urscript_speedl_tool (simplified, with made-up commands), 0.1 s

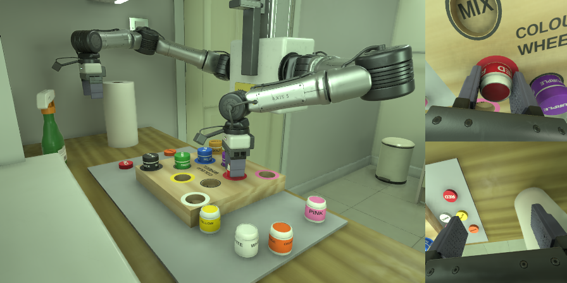R -422 128 991, 0 100 0, -59 0 81, 94. L 62 292 707, 0 100 0, -18 0 98, 42. Base. Camera 366, 0 29 96, 100 -1 0

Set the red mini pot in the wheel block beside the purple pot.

right: speedl(in_tool([0.000, 0.000, 0.000, 0.00, 0.00, 0.00]), a=5)
right: rq_move(1)
left: speedl(in_tool([0.000, 0.000, 0.000, 0.00, 0.00, 0.00]), a=5)
left: rq_move(107)
set_base([0.000, 0.000, 0.00])
